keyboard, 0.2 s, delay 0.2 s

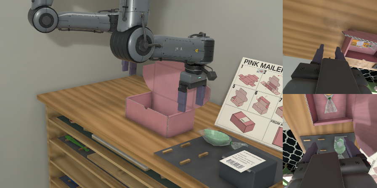R 194 462 1239, -1 100 1, 72 0 70, 90. L -37 431 1558, -3 100 4, 64 5 -76, 40. Base. Camera 603, 1 33 94, 100 -4 0

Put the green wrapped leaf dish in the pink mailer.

R> d27 f4 s4 q1 z4
